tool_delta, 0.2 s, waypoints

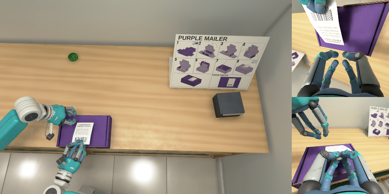R -275 881 110, 26 24 94, 70 63 -35, 0, tips 0 -7 120, 6 0 120, 0 6 121, -6 0 120. L -320 866 216, 37 92 10, -65 33 -69, 18, tips 0 16 123, 16 0 123, 0 -16 123, -16 0 123. Base. Camera 1845, 1 94 34, 100 -1 0

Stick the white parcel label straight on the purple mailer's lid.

R493506516492490496500t501507495i482503487m502480486r517500488 L507496508500500500501t500500500i500500500m500500500r500500500 B500500500
